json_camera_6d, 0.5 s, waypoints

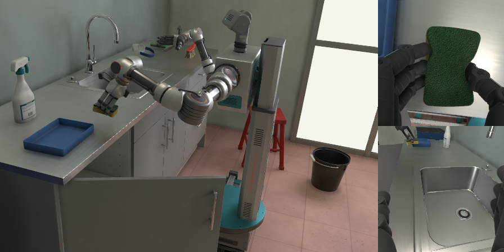R -127 -507 2365, -52 39 -76, -84 -40 37, 126, tips 0 -75 145, 23 74 147, 0 74 147, -23 74 147. L -361 -82 1644, -55 70 47, 24 -40 88, 41, tips 0 36 145, 23 -21 147, 0 -22 148, -23 -22 147. Base. Camera 1629, 7 -91 -42
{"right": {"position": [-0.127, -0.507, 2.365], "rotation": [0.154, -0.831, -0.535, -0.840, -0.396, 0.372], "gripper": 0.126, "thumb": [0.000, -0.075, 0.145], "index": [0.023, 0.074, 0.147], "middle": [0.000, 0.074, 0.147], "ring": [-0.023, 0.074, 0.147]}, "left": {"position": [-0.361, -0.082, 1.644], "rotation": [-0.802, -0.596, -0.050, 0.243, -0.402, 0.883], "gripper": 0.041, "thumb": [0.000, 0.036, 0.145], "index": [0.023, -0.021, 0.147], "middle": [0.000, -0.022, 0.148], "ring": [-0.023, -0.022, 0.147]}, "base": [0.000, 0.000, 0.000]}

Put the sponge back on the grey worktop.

{"right": {"position": [-0.127, -0.507, 2.365], "rotation": [0.155, -0.831, -0.535, -0.840, -0.396, 0.372], "gripper": 0.126, "thumb": [0.000, -0.075, 0.145], "index": [0.023, 0.074, 0.147], "middle": [0.000, 0.074, 0.147], "ring": [-0.023, 0.074, 0.147]}, "left": {"position": [-0.426, -0.055, 1.681], "rotation": [-0.893, -0.448, -0.048, 0.157, -0.408, 0.899], "gripper": 0.025, "thumb": [0.000, 0.029, 0.145], "index": [0.023, -0.019, 0.146], "middle": [0.000, -0.018, 0.146], "ring": [-0.023, -0.019, 0.146]}, "base": [0.000, 0.000, 0.000]}
